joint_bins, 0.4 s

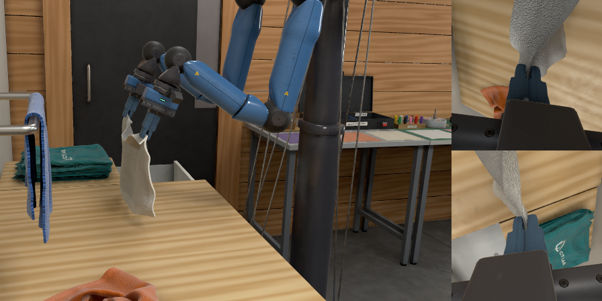R joints -5 4 120 -2 -102 -86, 513 -188 1088, 39 -1 -92, 92 0 39, 4. L joints -12 5 119 -5 -102 -80, 513 145 1087, 39 0 -92, -92 0 -39, 5. Torso joints 837. Base. Camera 768 1541 1384, -32 -92 -23, -95 32 4

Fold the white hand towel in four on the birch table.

129 128 128 129 129 127 0 129 128 128 128 128 127 0 128 128 128 128
